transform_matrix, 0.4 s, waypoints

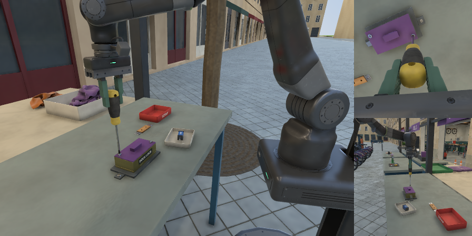R 636 128 228, 0 -1 -100, 54 84 0, 31. Base. Camera 364 643 404, 16 -91 -38, -99 -17 0
matrix: -0.842 0.540 0.004 0.636 0.540 0.842 -0.006 0.128 -0.006 -0.003 -1.000 0.228; gripper: 0.031
base: 0.000 0.000 0.000

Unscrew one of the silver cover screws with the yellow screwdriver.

matrix: -0.944 -0.329 0.005 0.637 -0.329 0.944 -0.001 0.128 -0.004 -0.002 -1.000 0.226; gripper: 0.000
